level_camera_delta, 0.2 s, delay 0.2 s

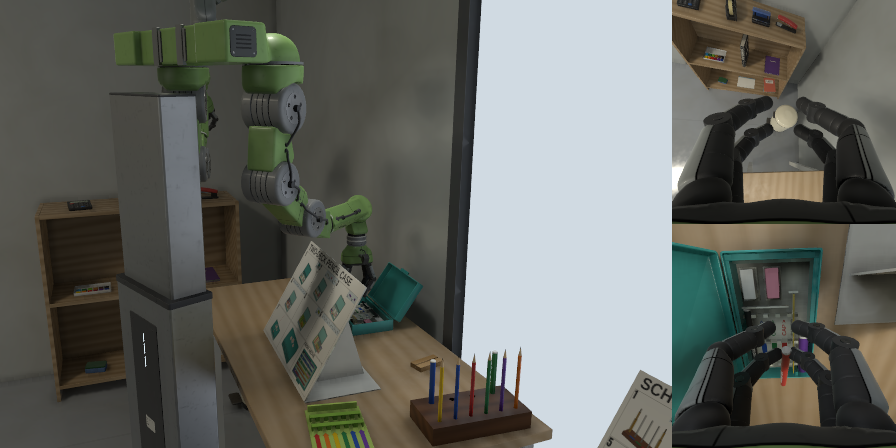R 64 635 1708, 1 100 -5, -95 0 -32, 16, tips 19 -16 146, 18 16 147, -18 11 148, -18 -9 147. L -481 168 2155, -11 67 73, 90 -25 36, 25, tips 18 21 147, 18 -20 147, -18 -20 147, -18 20 147. Base. Camera 1489, 0 24 97, 100 0 0

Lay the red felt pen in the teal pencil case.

R504540485500500499499t500500500i500500500m500493497r500507497 L500500500500500500501t500500500i500500500m500500500r500500500 B500500500
